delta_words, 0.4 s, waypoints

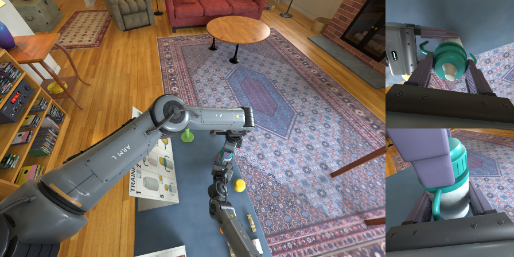R 174 774 376, 31 30 90, 95 0 -33, 63. L 176 705 378, 0 100 -1, 38 1 93, 59. Head 38 54. Camera 818, 0 81 59, 100 0 0

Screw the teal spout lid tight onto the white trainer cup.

R near 1 tipaway 0 close 10 L left 1 down 3 tipaway 1 cw 50 close 6
